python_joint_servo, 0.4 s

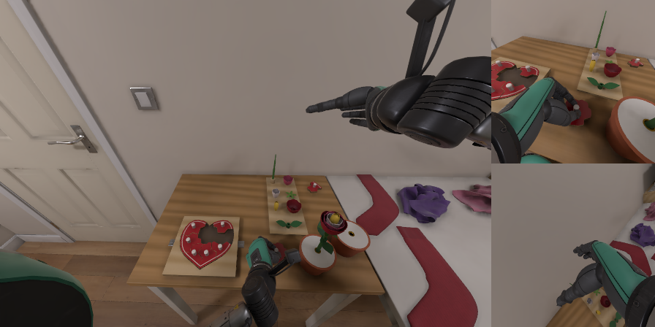R joints 83 49 -61 130 -147 83 -36, 517 -64 456, 63 67 -39, 71 -70 -6, 96, tips 15 -12 123, 21 106 124, 4 106 125, -13 107 122, -28 104 102. L joints -9 14 -47 119 -42 -69 111, 373 2 34, 45 -46 -77, -71 -71 1, 2, tips 15 -35 125, 16 -59 126, 7 -44 68, -10 -41 60, -22 -40 54. Torso joints 311. Camera 113 23 581, 76 21 -61, 26 -97 -2
right.servo_j([1.445, 0.852, -1.068, 2.270, -2.564, 1.445, -0.632])
right.gripper.move(0.096)
right.move_thumb(0.015, -0.012, 0.123)
right.move_index(0.021, 0.106, 0.124)
right.move_middle(0.004, 0.106, 0.125)
right.move_ring(-0.013, 0.107, 0.122)
right.move_little(-0.028, 0.104, 0.102)
left.servo_j([-0.158, 0.238, -0.813, 2.071, -0.732, -1.201, 1.942])
left.gripper.move(0.002)
left.move_thumb(0.015, -0.035, 0.125)
left.move_index(0.016, -0.059, 0.126)
left.move_middle(0.007, -0.044, 0.068)
left.move_ring(-0.010, -0.041, 0.060)
left.move_little(-0.022, -0.040, 0.054)
torso.move(0.311)

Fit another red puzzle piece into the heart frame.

right.servo_j([1.446, 0.849, -1.069, 2.269, -2.564, 1.447, -0.632])
left.servo_j([-0.136, 0.339, -0.769, 2.227, -0.557, -1.217, 1.798])
left.gripper.move(0.000)
left.move_thumb(0.015, -0.043, 0.123)
left.move_index(0.017, -0.052, 0.124)
left.move_middle(0.007, -0.044, 0.066)
left.move_ring(-0.010, -0.041, 0.059)
left.move_little(-0.021, -0.041, 0.053)
